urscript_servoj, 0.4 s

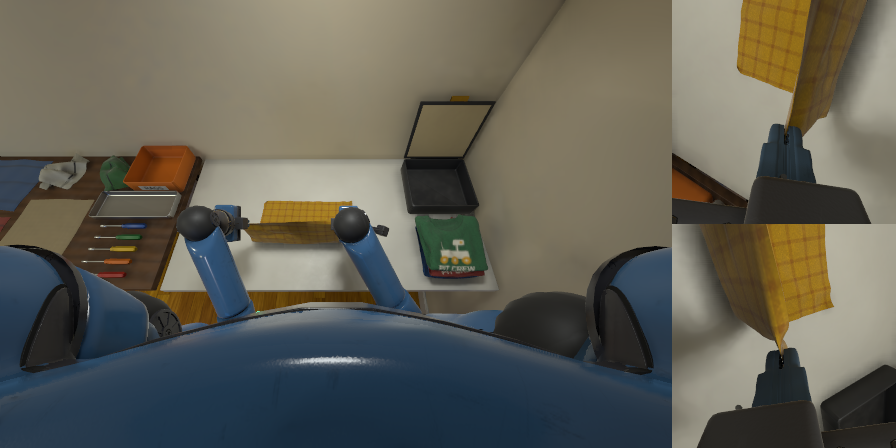R joints -39 -1 133 -18 -109 -60, 410 -31 178, 46 0 -89, 89 0 46, 2. L joints 18 -9 141 9 -106 -104, 410 287 179, 46 -1 -89, -89 0 -46, 2. Torso joints 670. Base. Head 0 63. Camera 93 0 796, 46 0 -89, 0 -100 0
servoj([-0.6833, -0.0160, 2.3186, -0.3151, -1.9028, -1.0473]) # right
rq_move(250) # right
servoj([0.3130, -0.1553, 2.4673, 0.1564, -1.8553, -1.8092]) # left
rq_move(249) # left
set_torso([0.670])
set_base([0.000, 0.000, 0.0000])
set_head([0.0025, 1.0982])

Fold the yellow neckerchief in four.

servoj([-0.6036, 0.0248, 2.1997, -0.2229, -1.9036, -1.0705]) # right
rq_move(255) # right
servoj([0.2687, -0.0964, 2.3357, 0.1122, -1.8791, -1.7902]) # left
rq_move(246) # left
set_base([0.000, 0.000, -0.0002])
